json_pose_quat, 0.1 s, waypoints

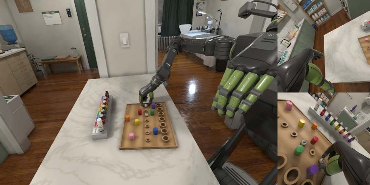R 431 -377 24, 4 -1 -100, 98 -22 4, 9, tips 15 30 124, 15 64 126, 6 43 74, -10 40 66, -22 39 59. L 448 129 335, 0 0 -100, -100 0 0, 96, tips 15 12 123, 21 -106 124, 4 -106 125, -13 -107 122, -28 -104 102. Base. Camera 746 290 511, -33 -81 -48, -91 41 -6
{"right": {"position": [0.431, -0.377, 0.024], "rotation": [0.017, 0.780, 0.625, 0.011], "gripper": 0.009, "thumb": [0.015, 0.030, 0.124], "index": [0.015, 0.064, 0.126], "middle": [0.006, 0.043, 0.074], "ring": [-0.010, 0.040, 0.066], "little": [-0.022, 0.039, 0.059]}, "left": {"position": [0.448, 0.129, 0.335], "rotation": [0.001, 0.707, -0.707, -0.001], "gripper": 0.096, "thumb": [0.015, 0.012, 0.123], "index": [0.021, -0.106, 0.124], "middle": [0.004, -0.106, 0.125], "ring": [-0.013, -0.107, 0.122], "little": [-0.028, -0.104, 0.102]}, "base": [0.000, 0.000, 0.000]}

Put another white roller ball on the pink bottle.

{"right": {"position": [0.431, -0.377, 0.026], "rotation": [0.017, 0.780, 0.625, 0.012], "gripper": 0.005, "thumb": [0.016, 0.032, 0.124], "index": [0.015, 0.061, 0.125], "little": [-0.021, 0.039, 0.059]}, "left": {"position": [0.448, 0.128, 0.335]}}
